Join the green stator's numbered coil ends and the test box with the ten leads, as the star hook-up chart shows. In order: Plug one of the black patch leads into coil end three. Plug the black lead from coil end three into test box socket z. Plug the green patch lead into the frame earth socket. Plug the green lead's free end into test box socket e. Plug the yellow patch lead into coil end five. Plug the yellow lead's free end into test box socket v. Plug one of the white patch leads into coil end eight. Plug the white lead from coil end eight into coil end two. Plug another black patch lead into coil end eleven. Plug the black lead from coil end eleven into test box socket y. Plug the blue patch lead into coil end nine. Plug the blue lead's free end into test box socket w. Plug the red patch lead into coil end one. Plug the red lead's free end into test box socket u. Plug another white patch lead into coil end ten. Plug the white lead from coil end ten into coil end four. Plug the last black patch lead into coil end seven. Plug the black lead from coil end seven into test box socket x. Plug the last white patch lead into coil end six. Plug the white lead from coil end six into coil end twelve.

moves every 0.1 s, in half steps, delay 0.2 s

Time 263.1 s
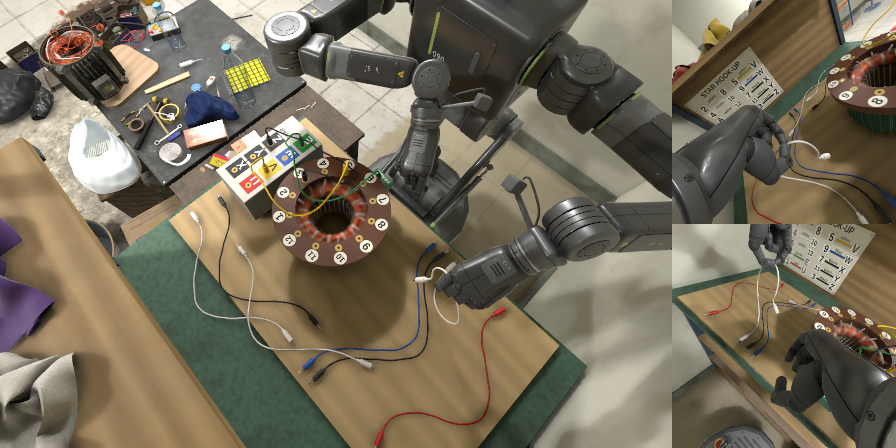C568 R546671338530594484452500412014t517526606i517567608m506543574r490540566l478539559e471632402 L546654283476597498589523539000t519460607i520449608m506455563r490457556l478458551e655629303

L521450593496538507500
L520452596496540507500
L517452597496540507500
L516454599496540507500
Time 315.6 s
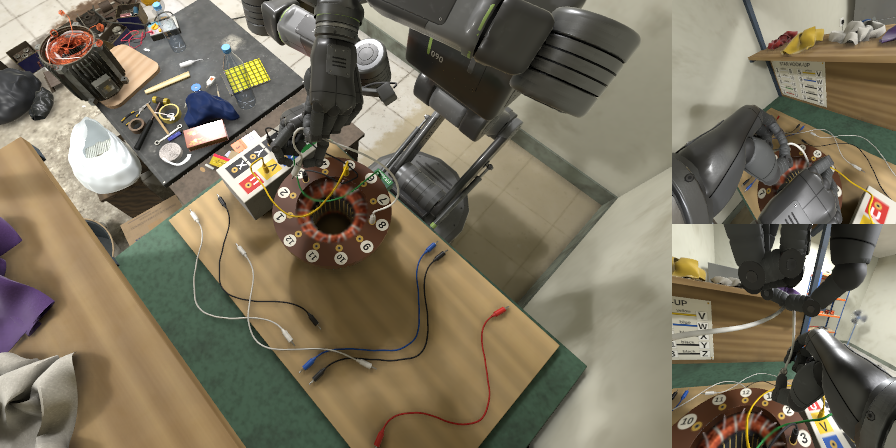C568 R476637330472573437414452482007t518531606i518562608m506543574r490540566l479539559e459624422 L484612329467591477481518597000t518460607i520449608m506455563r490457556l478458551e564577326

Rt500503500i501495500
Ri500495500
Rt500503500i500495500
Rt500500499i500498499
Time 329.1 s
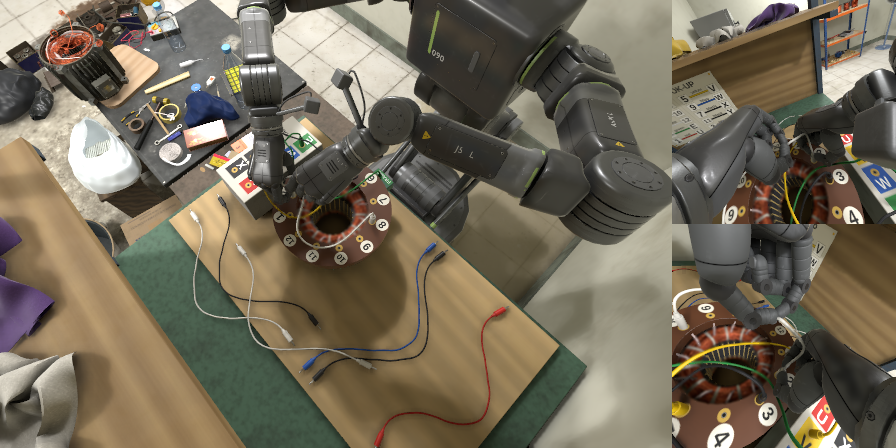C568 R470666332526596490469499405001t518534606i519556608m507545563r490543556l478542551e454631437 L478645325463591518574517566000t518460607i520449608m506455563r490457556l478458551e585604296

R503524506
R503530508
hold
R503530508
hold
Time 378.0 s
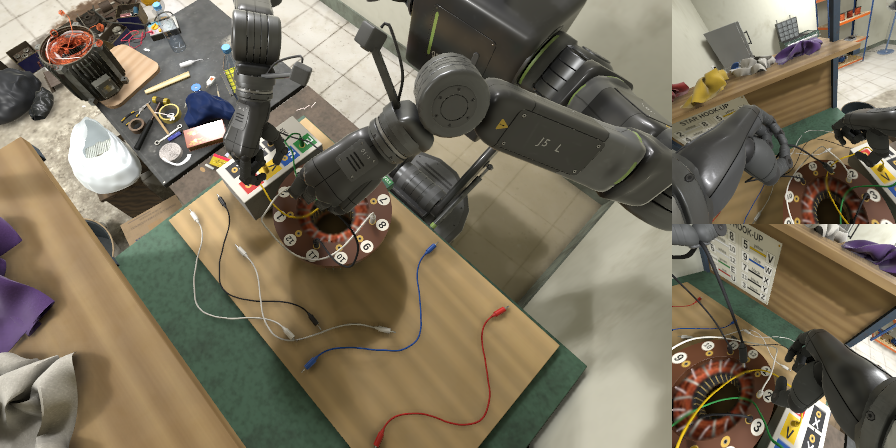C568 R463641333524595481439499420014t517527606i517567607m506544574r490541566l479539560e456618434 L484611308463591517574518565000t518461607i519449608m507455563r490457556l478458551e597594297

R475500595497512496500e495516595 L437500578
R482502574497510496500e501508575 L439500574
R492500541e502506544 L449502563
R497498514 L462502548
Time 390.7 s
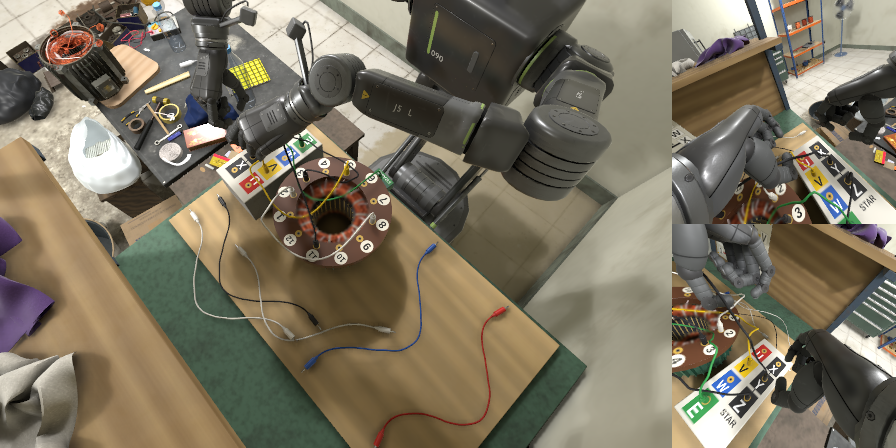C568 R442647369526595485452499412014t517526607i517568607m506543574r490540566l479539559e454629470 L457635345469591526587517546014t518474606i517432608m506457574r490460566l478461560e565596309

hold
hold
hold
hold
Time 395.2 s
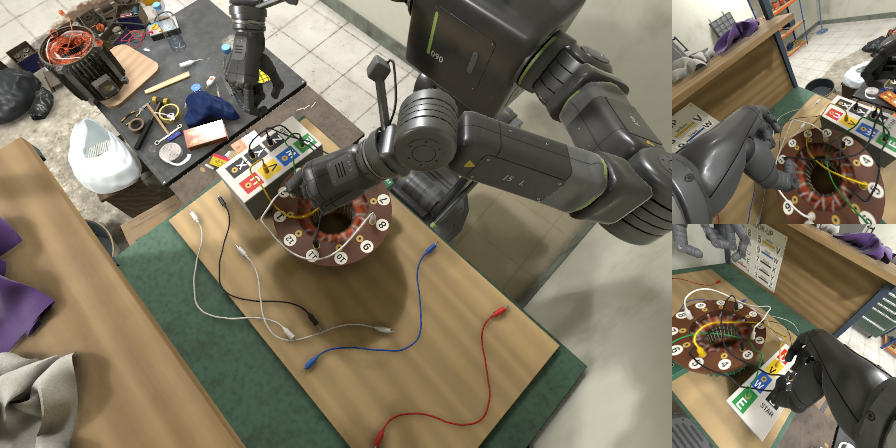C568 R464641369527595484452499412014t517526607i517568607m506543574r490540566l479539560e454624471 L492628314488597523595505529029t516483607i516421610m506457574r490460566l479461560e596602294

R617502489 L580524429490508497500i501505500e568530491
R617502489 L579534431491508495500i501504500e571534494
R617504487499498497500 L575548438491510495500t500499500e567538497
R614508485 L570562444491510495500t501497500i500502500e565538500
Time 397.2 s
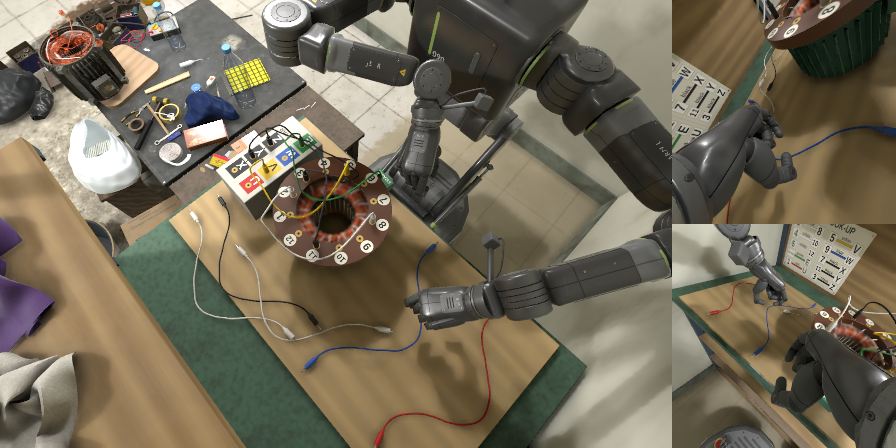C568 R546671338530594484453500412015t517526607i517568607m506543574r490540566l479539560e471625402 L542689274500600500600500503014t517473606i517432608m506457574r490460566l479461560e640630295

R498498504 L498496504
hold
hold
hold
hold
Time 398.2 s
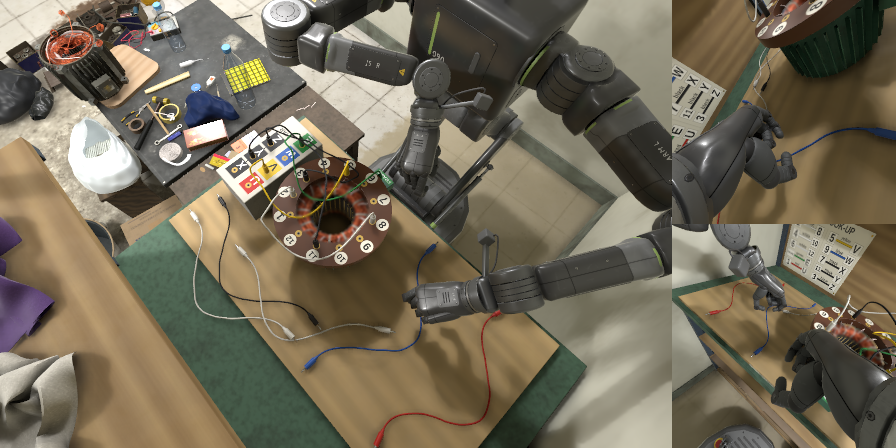C568 R546671338530594484453500412015t517526607i517568607m506543574r490540566l479539560e471625402 L542696279500600500600500502010t517471606i518435607m506457573r490460565l479461559e640631295

L499538520t500497500
L498530508
L501524503t501496498i501506497m500500499r500500498l500500499
L501512503t500501500i500500499m500499500r500500499l499500500
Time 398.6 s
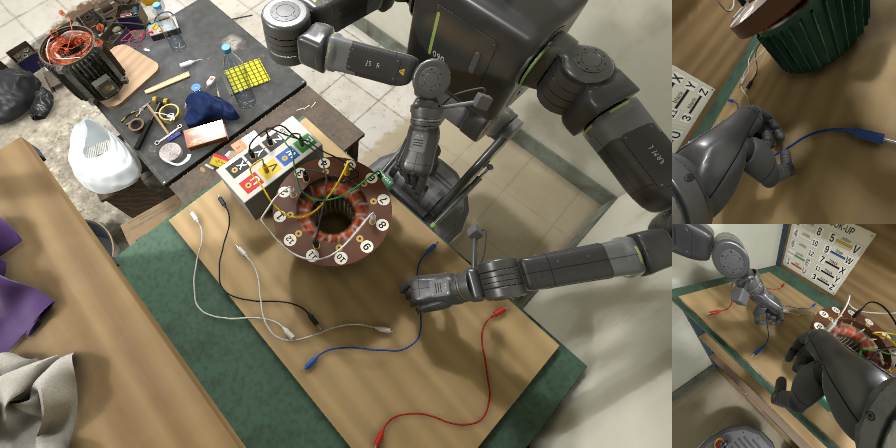C568 R546671338530594484453500412015t517526607i517568607m506543574r490540566l479539560e471625402 L542704284500600500600500502006t517468606i518438608m506457574r490460566l479461560e639633294

L501502503t500499500i500503499
Lt500501501i500497501m500500501r500500501
Lt500499501i500501502l501500500
Lt500496500i500503501
Lt500496500i500504501
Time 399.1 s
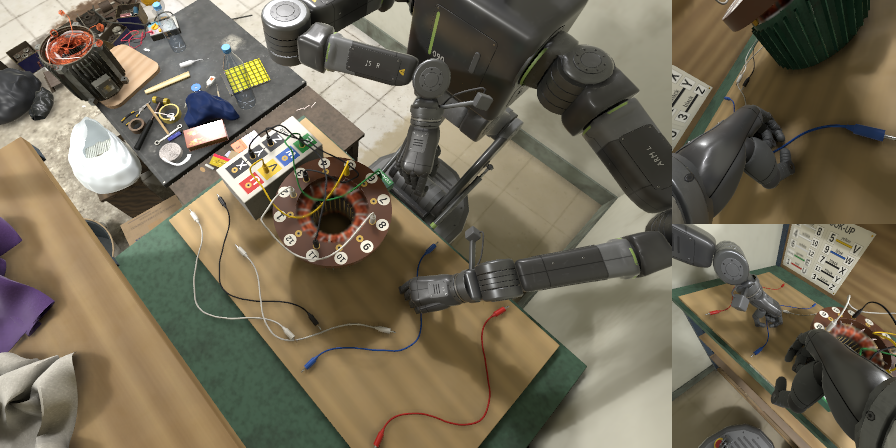C568 R546671338530594484453500412015t517526607i517568607m506543574r490540566l479539560e471625402 L542707284500600500600500502003t517467606i518440607m506456574r490460566l478461560e639633294

Lt500496500i500505500
Lt500497500i501505500
Li501505500
Lt500498500
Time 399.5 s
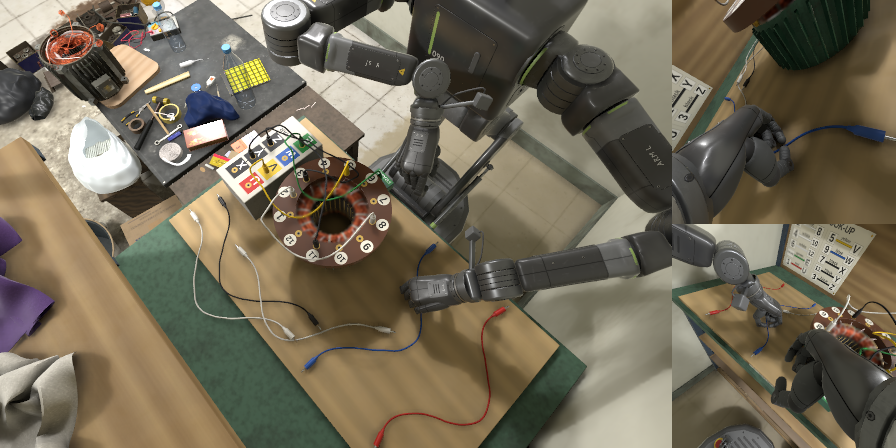C568 R546671338530594484453500412015t517526607i517568607m506543574r490540566l479539560e471625402 L542707284499600500600501502000t518463606i519445608m506457574r490460566l479461560e639633294

Lt500497500i500503500
Lt500496500i500504499
Lt500495500
Lt501497498i501503498
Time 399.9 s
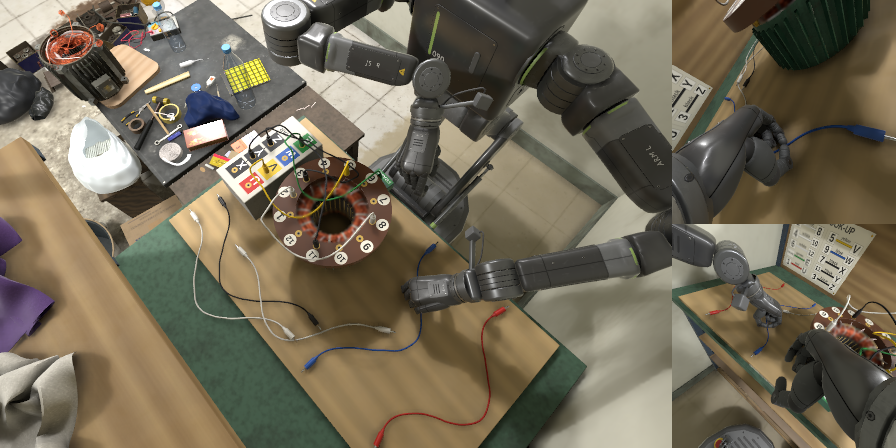C568 R546671338530594484453500412015t517526607i517568607m506543574r490540566l479539560e471625402 L542707284500600500600500502000t517461607i519448608m506457574r490460566l479461560e639633294

Lt501490494i502510494m500500497r500500498l500499498
Lt502484489i503515489r500500497l500500497
Lt502482488i503517488m500500497
Lm500500497r500500497l501500497
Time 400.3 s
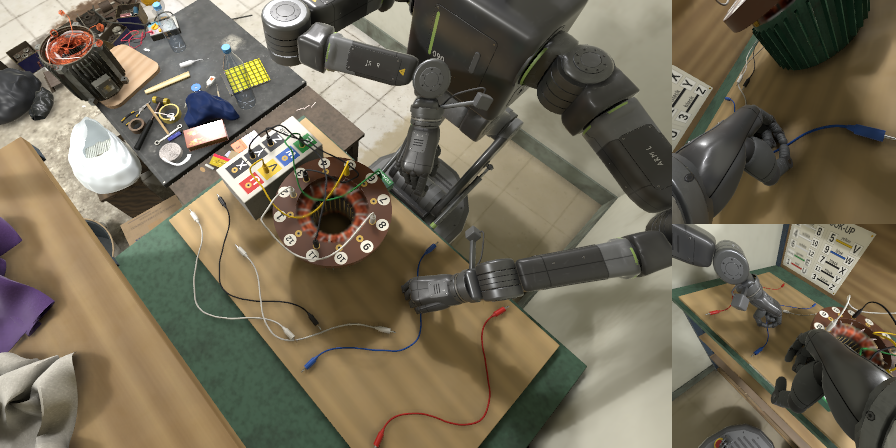C568 R546671338530594484453500412015t517526607i517568607m506543574r490540566l479539560e471625402 L542707284499600500600501502000t518460607i520448608m506457572r490460564l479461558e639633294

Lm500500497r500500497
Lm500500497l501499498
Lm500500497r500500497l500500498
Lm500500497l500500498
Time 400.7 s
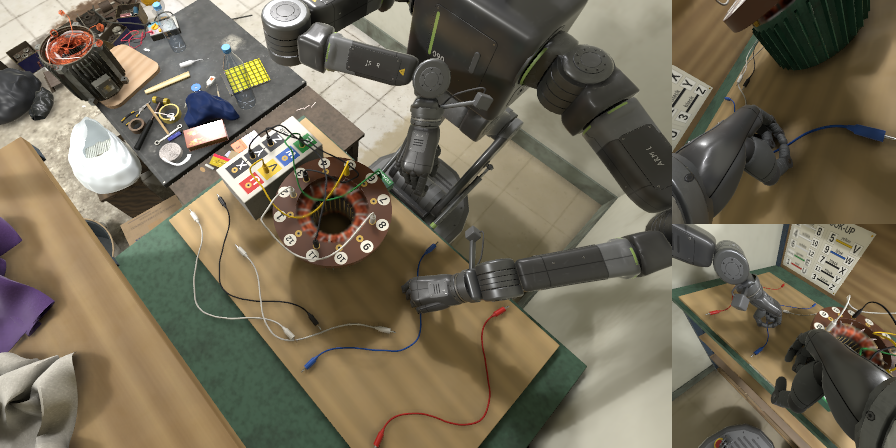C568 R546671338530594484453500412015t517526607i517568607m506543574r490540566l479539560e471625402 L542707284499600500600500502000t518460607i519448608m506457569r490460561l479460555e639633294

L501498503m500500497r500499497l500500498
L501486503m500500497l500499498
L501468503
L499444506499502502500m500499498r499499498
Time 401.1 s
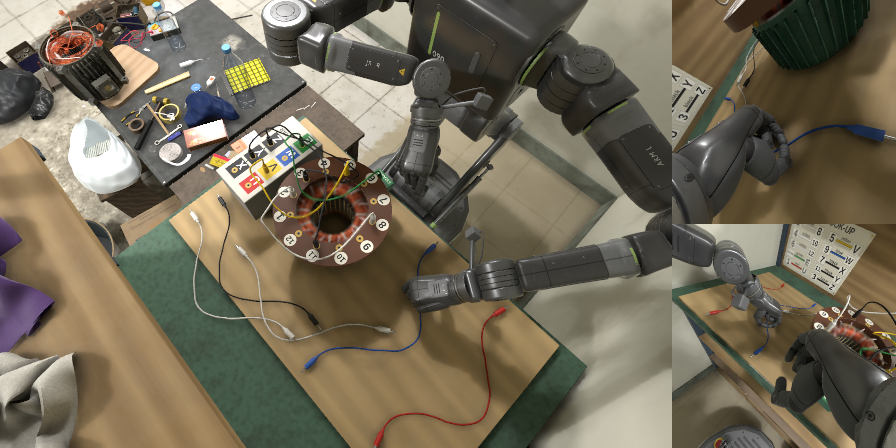C568 R546671338530594484453500412015t517526607i517568607m506543574r490540566l479539560e471625402 L542707284500600500600500502000t518460607i519448608m506457565r490460558l479460553e639633294

L498424512500504504500l500499499
L498406521500508509500m500499499
L499392529502510513500r500498499
L500388534502510514500
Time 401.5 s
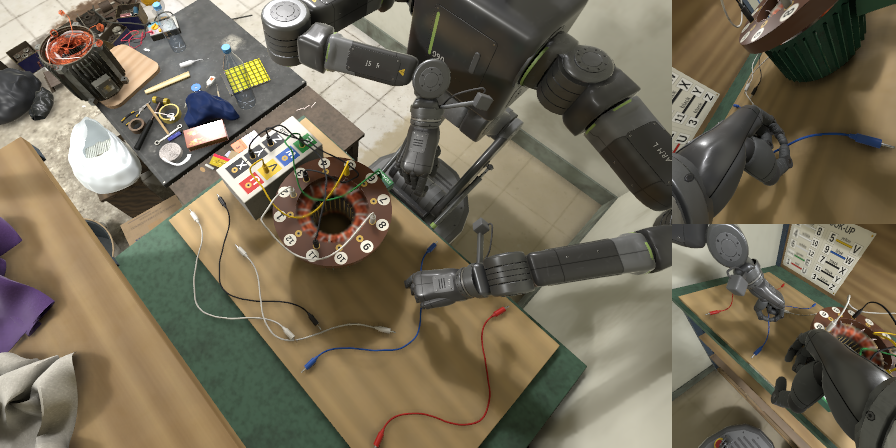C568 R546671338530594484453500412015t517526607i517568607m506543574r490540566l479539560e471625402 L542695285498600500600502501000t518460607i519449608m506456563r490459556l478459551e641632295

L499388536502512514500
L503390538502512514500
L506388544503512515500
L513396552503510515500
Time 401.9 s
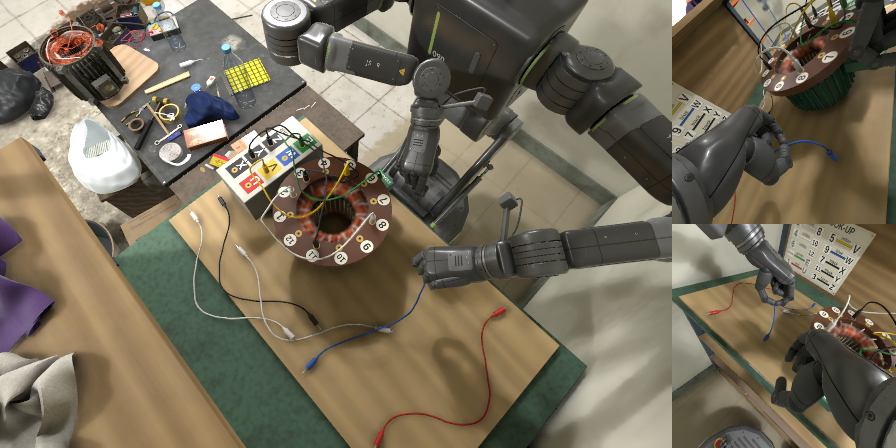C568 R546671338530594484453500412015t517526607i517568607m506543574r490540566l479539560e471625402 L541670293486599502599514492000t518460607i519449608m506455563r490457556l478459551e648628299

L519400562502510514500
L525408569502510513500
L528410576502510513500
L532418580503508511500
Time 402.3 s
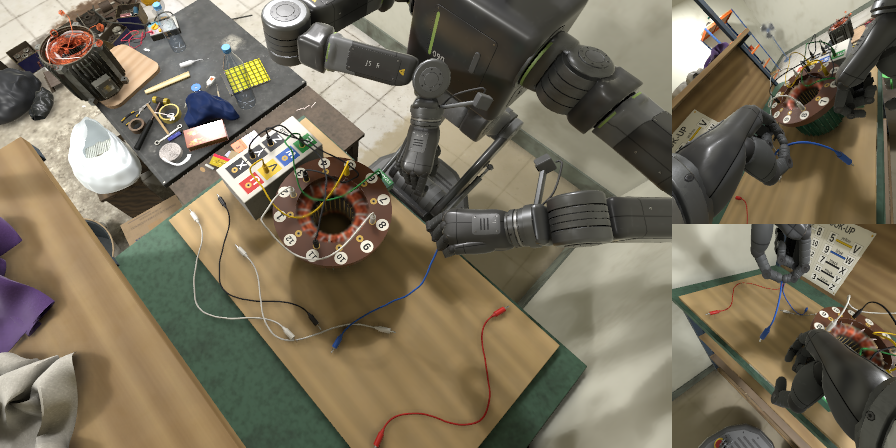C568 R546671338530594484453500412015t517526607i517568607m506543574r490540566l479539560e471625402 L544652302477597504596523486000t518460607i519449608m506455563r490457556l478459551e652627301

L534422581502508510500
L534426577503508508500
L530428568503508508500
L521432547
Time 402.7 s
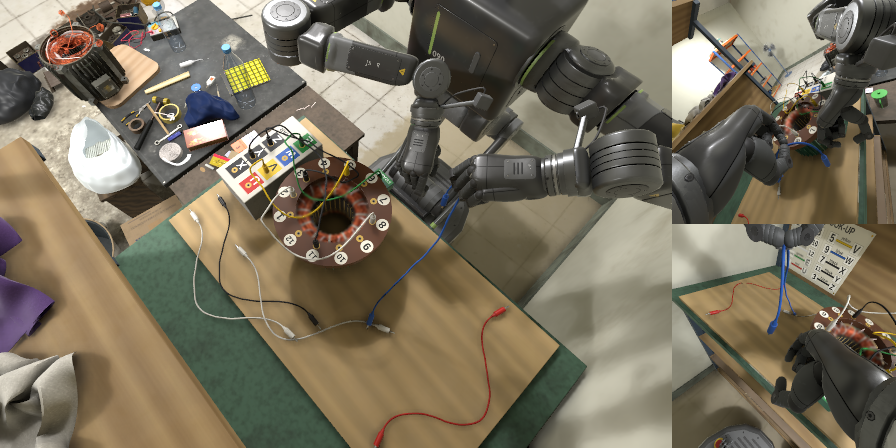C568 R546671338530594484453500412015t517526607i517568607m506543574r490540566l479539560e471625402 L551635318470595506593531480000t518460607i519449608m506455563r490457556l478459551e658627305

R499498502 L510436528501502503500
L502444513
L497450505
L497460501e486482493
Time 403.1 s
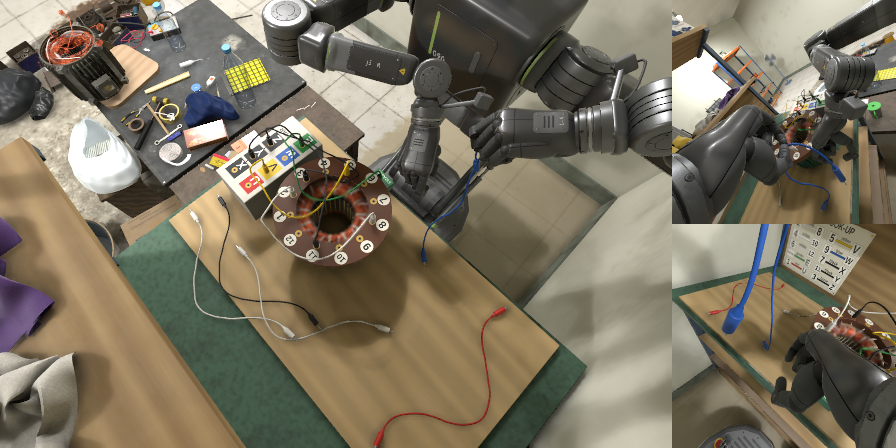C568 R546671338530594484453500412015t517526607i517568607m506543574r490540566l479539560e471625402 L555621327467594507591534478000t518460607i519449608m506455563r490457556l478459551e656624304

L499466502500502500500e492484498
L499468502
L498470504
R499496502 L496468503
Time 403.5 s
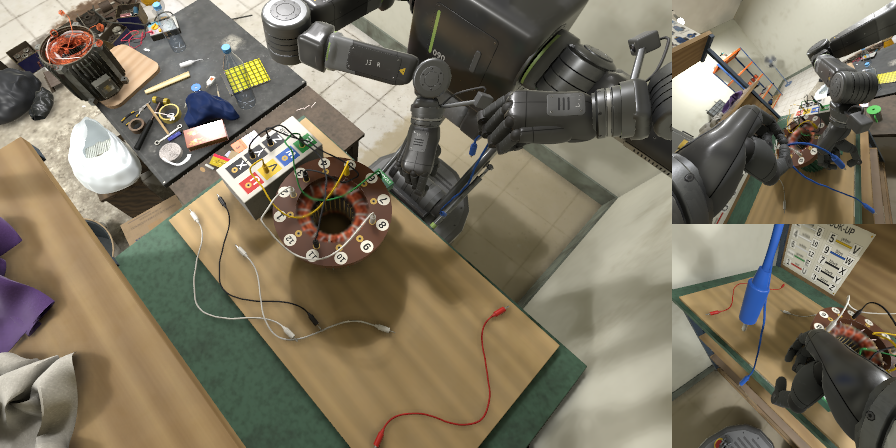C568 R546671338530594484453500412015t517526607i517568607m506543574r490540566l479539560e471625402 L555614327467594508591534478000t518460607i519449608m506455563r490457556l478459551e654621303

L499466502
L499452502
L499436502
L498418504e464456490
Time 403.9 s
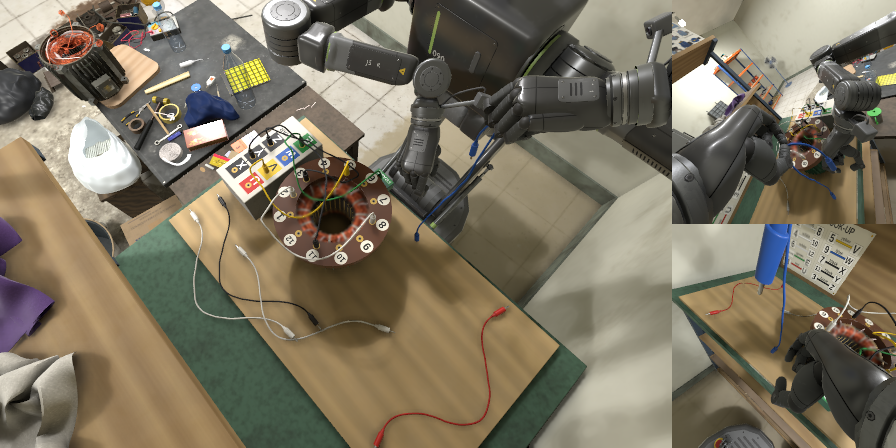C568 R546671338530594484453500412015t517526607i517568607m506543574r490540566l479539560e471625402 L555608327467594508591534478000t518460607i519449608m506455563r490457556l478459551e651619301

L498408504e465450493
L498414504
L499426502
L499456502
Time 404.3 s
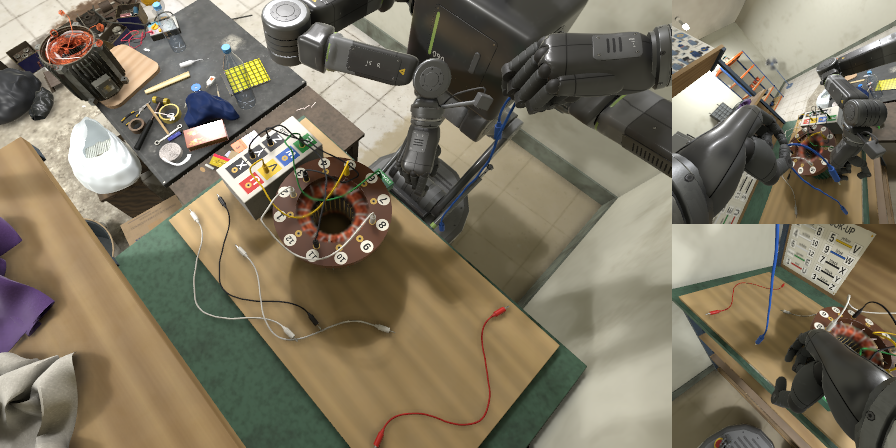C568 R546671338530594484453500412015t517526607i517568607m506543574r490540566l479539560e471625402 L555591327467594508591534477000t518460607i519449608m506455563r490457556l478459551e644610299

hold
hold
hold
hold
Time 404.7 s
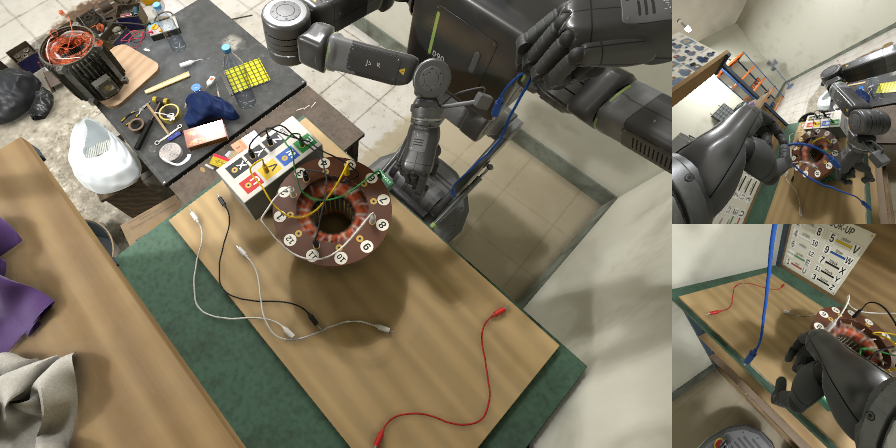C568 R546671338530594484453500412015t517526607i517568607m506543574r490540566l479539560e471625402 L554584327467594508591534477000t518460607i519449608m506455563r490457556l478459551e639605298

hold
L497500505
hold
hold
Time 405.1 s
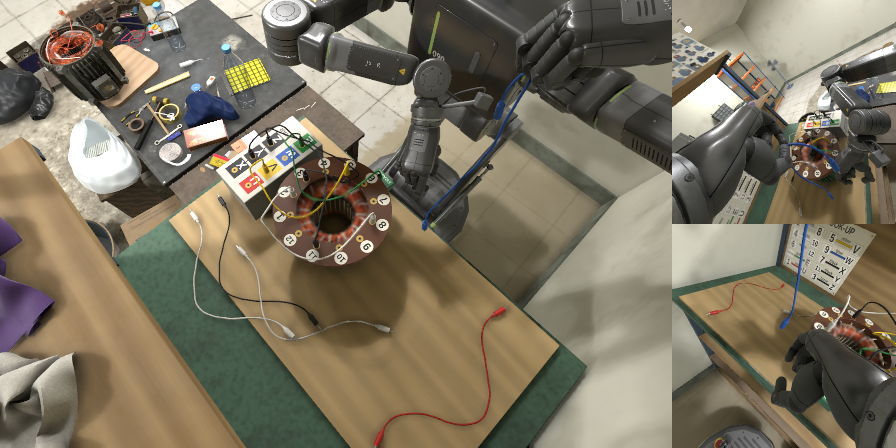C568 R546671338530594484453500412015t517526607i517568607m506543574r490540566l479539560e471625402 L554584327467594508591534477000t518460607i519449608m506455563r490457556l478459551e639605298

L499498502
hold
hold
hold
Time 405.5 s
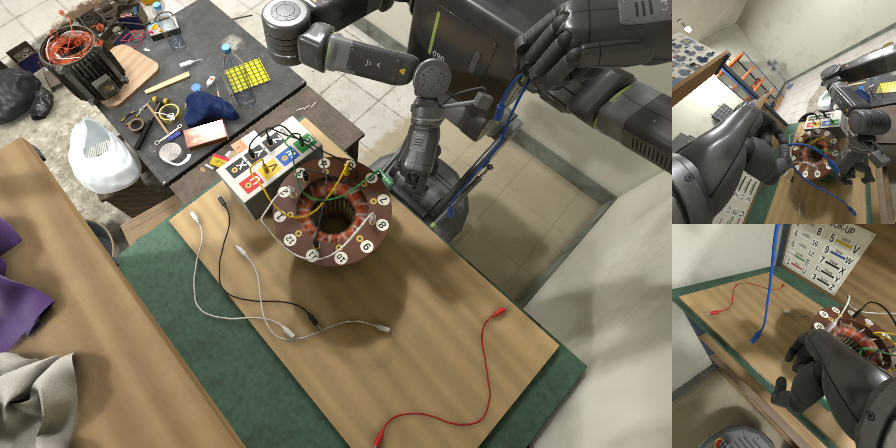C568 R546671338530594484453500412015t517526607i517568607m506543574r490540566l479539560e471625402 L554584327467594508591534477000t518460607i519449608m506455563r490457556l478459551e639605298

hold
hold
hold
hold
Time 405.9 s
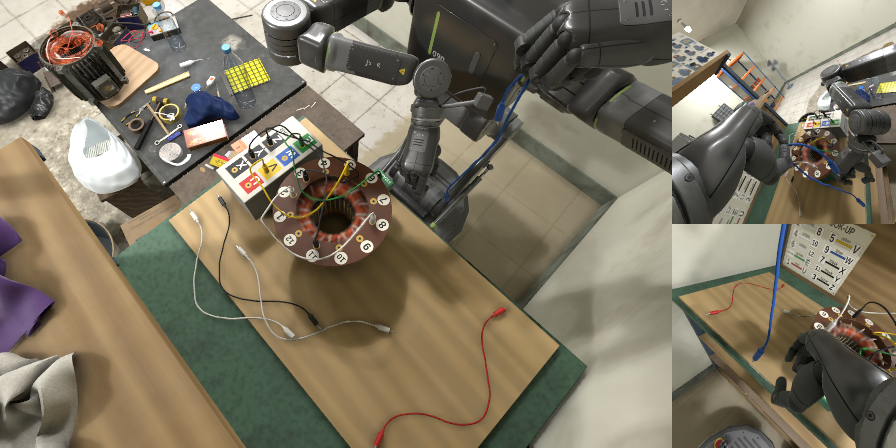C568 R546671338530594484453500412015t517526607i517568607m506543574r490540566l479539560e471625402 L554584327467594508591534478000t518460607i519449608m506455563r490457556l478459551e639605298

hold
hold
hold
hold
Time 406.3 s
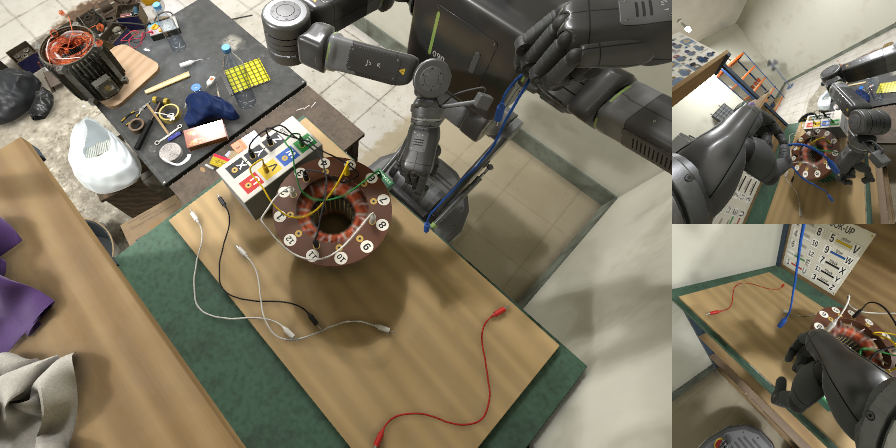C568 R546671338530594484453500412015t517526607i517568607m506543574r490540566l479539560e471625402 L554584327467594508591534478000t518460607i519449608m506455563r490457556l478459551e639605298

hold
hold
hold
hold
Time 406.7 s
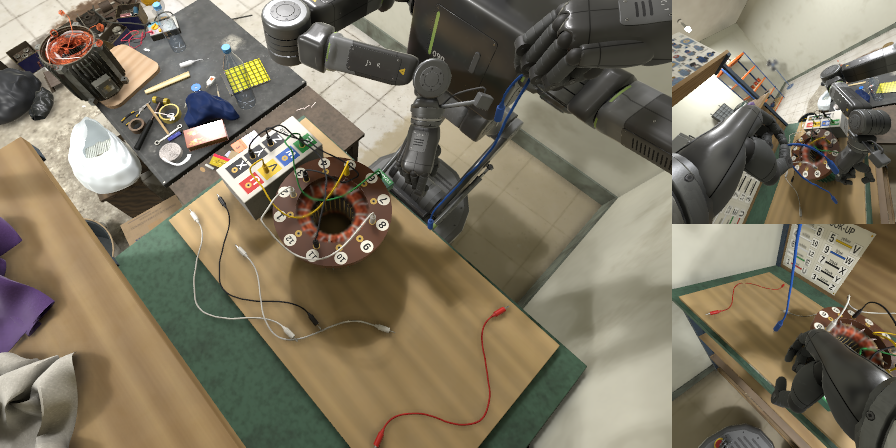C568 R546671338530594484453500412015t517526607i517568607m506543574r490540566l479539560e471625402 L554584327467594508591534478000t518460607i519449608m506455563r490457556l478459551e639605298

hold
hold
hold
hold
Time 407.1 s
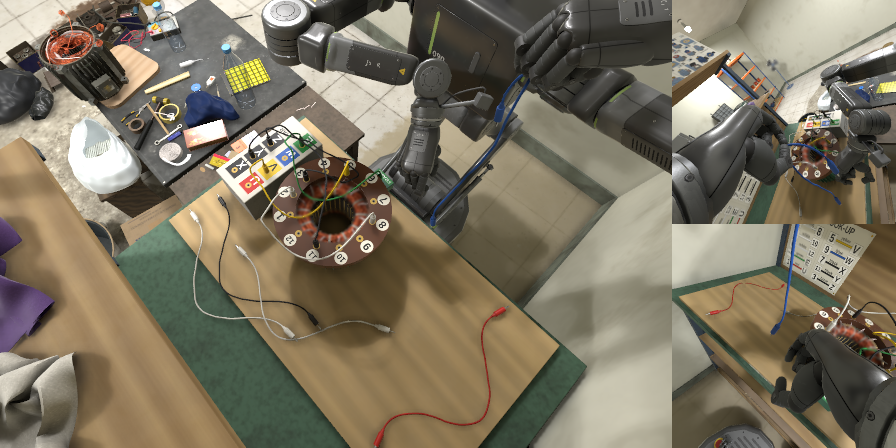C568 R546671338530594484453500412015t517526607i517568607m506543574r490540566l479539560e471625402 L554584327467594508591534477000t518460607i519449608m506455563r490457556l478459551e639605298

hold
hold
hold
hold
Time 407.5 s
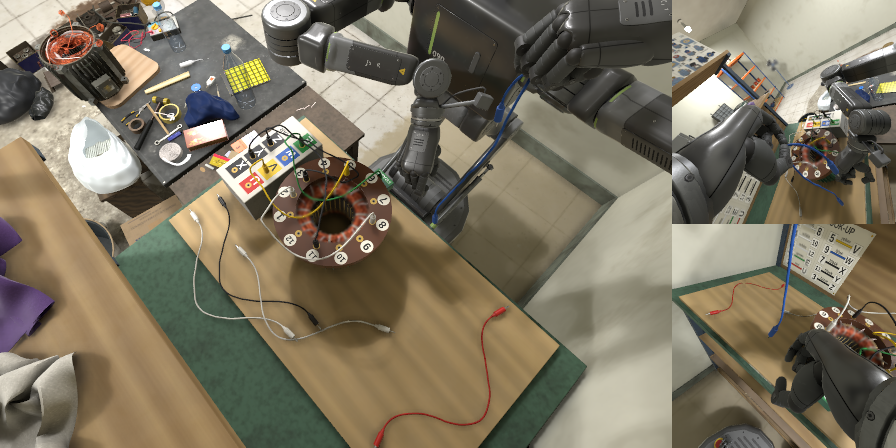C568 R546671338530594484453500412015t517526607i517568607m506543574r490540566l479539560e471625402 L554584327467594508591534477000t518460607i519449608m506455563r490457556l478459551e639605298

hold
hold
hold
hold
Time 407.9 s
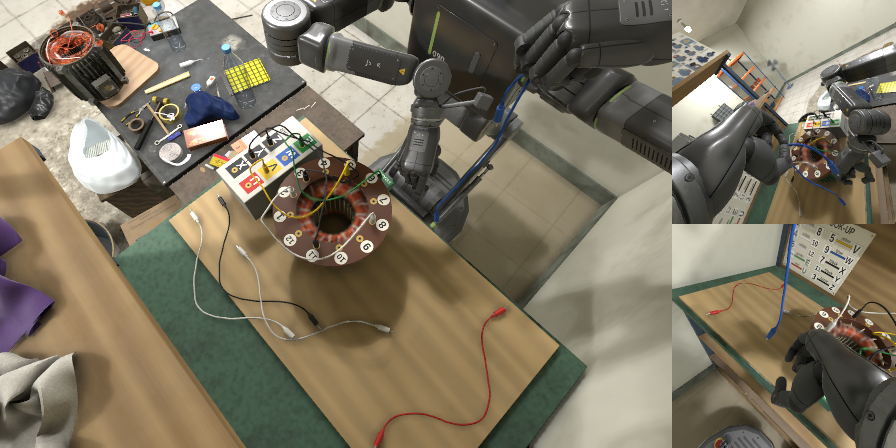C568 R546671338530594484453500412015t517526607i517568607m506543574r490540566l479539560e471625402 L554584327467594508591534477000t518460607i519449608m506455563r490457556l478459551e639605298

hold
hold
hold
hold
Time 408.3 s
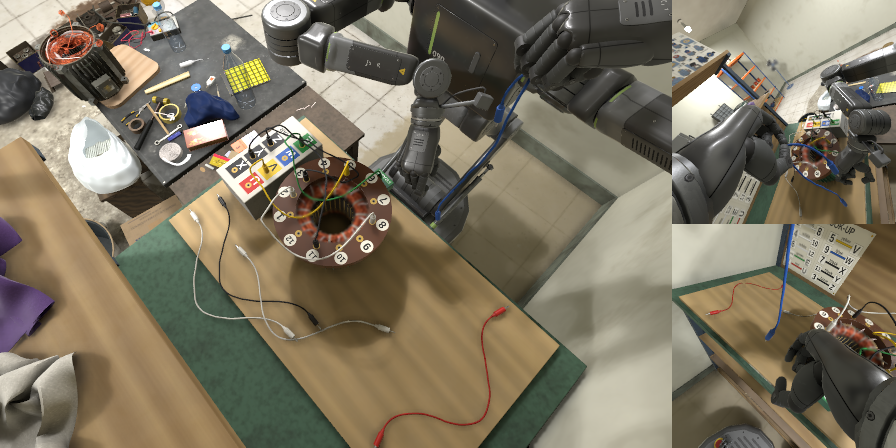C568 R546671338530594484453500412015t517526607i517568607m506543574r490540566l479539560e471625402 L554584327467594508591534477000t518460607i519449608m506455563r490457556l478459551e639605298

hold
hold
hold
hold
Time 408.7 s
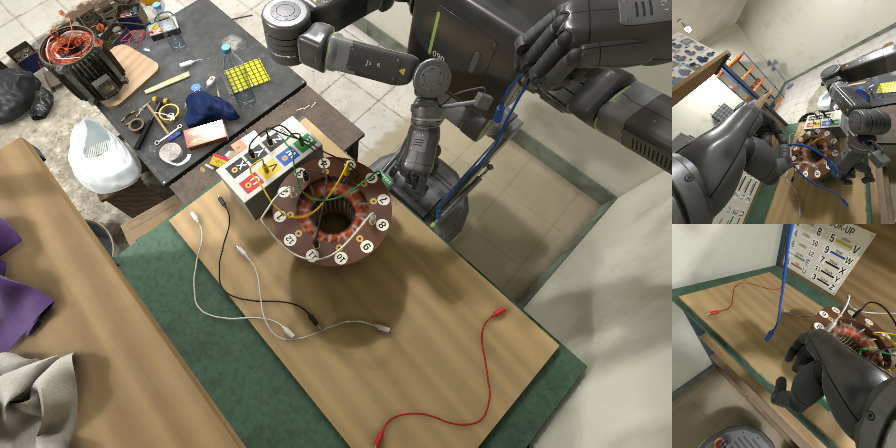C568 R546671338530594484453500412015t517526607i517568607m506543574r490540566l479539560e471625402 L554584327467594508591534477000t518460607i519449608m506455563r490457556l478459551e639605298

hold
hold
hold
hold
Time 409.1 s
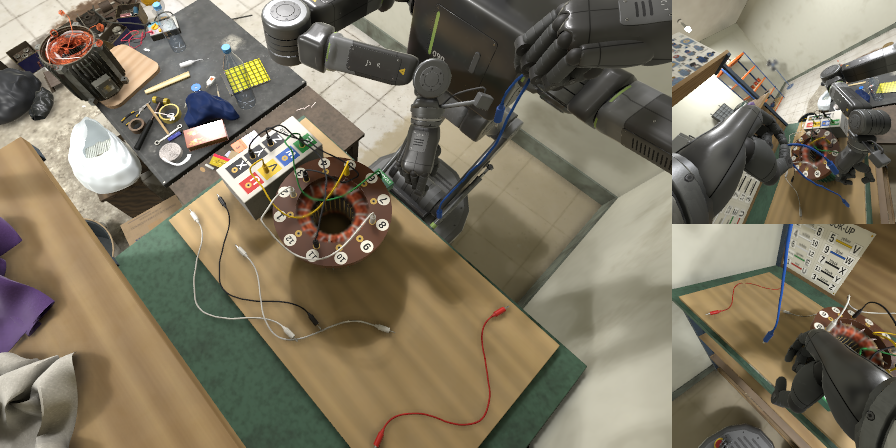C568 R546671338530594484453500412015t517526607i517568607m506543574r490540566l479539560e471625402 L554584327467594508591534477000t518460607i519449608m506455563r490457556l478459551e639605298

hold
hold
hold
hold
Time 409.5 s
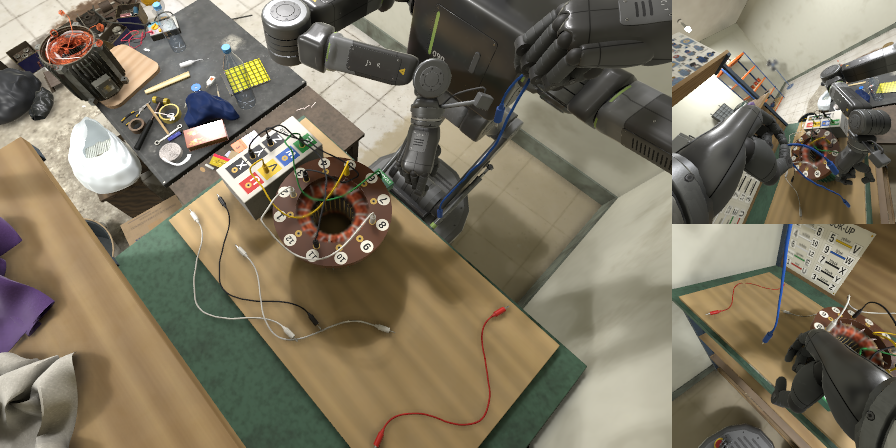C568 R546671338530594484453500412015t517526607i517568607m506543574r490540566l479539560e471625402 L554584327467594508591534477000t518460607i519449608m506455563r490457556l478459551e639605298

R491504475498496490500
R481508450497492480500
R475512435494488477500
R479510441493488478500e490532515
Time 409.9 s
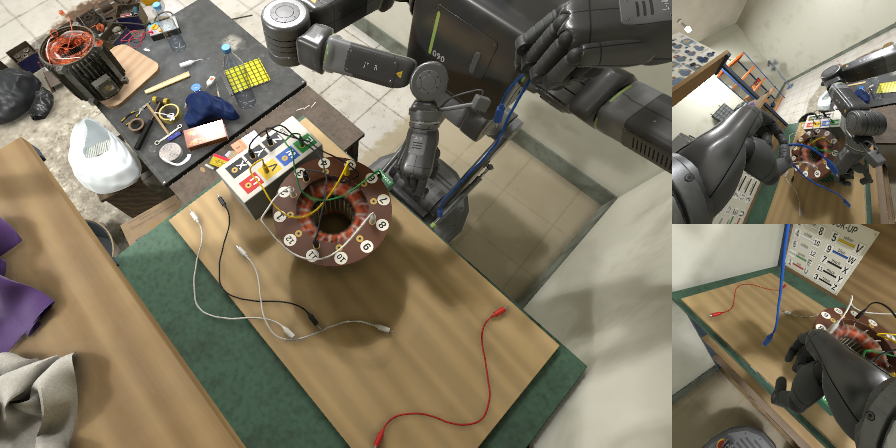C568 R545672335534593484454501411015t517526607i517568607m506543574r490540566l479539559e471626402 L554584327467594508591534477000t518460607i519449608m506455563r490457556l478459551e639605298

R487506464496494486500
R495500488
hold
R501496503498500499500
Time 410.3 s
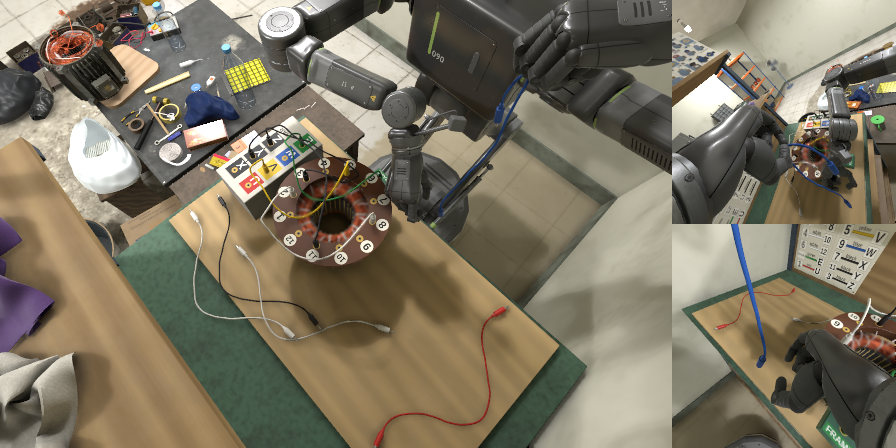C568 R542674325546587484460504408015t517526607i517568607m506543574r490540566l479539559e468633406 L554584327467594508591534477000t518460607i519449608m506455563r490457556l478459551e639605298

hold
R502498501
R518494491500500496500
R534488482500500491500
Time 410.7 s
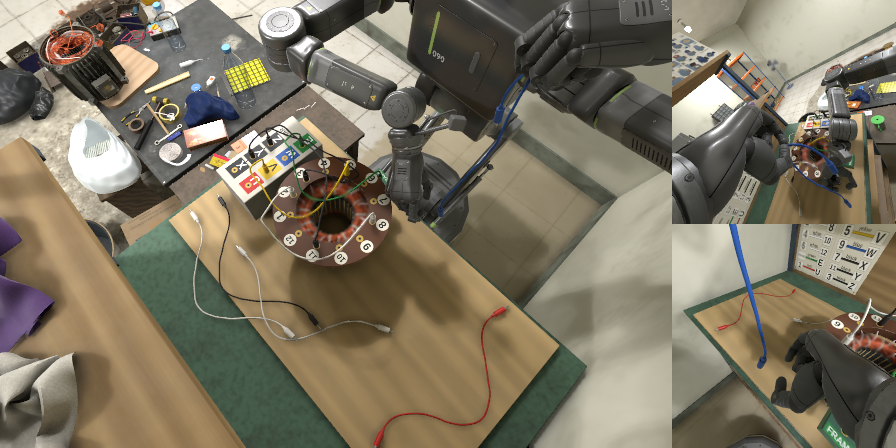C568 R542674325546587484460504408015t517526607i517568607m506543574r490540566l479539559e468633406 L554584327467594508591534478000t518460607i519449608m506455563r490457556l478459551e639605298

R540486480500500491500t500503499i500497499m500500499r500500499
R532488485t500501500i500499501m500501500r499500500
R519492494498500499500t500504499i500497499m500500499r500500499l500500499
Rt501500500i500501500m500500501r500500501l501500500
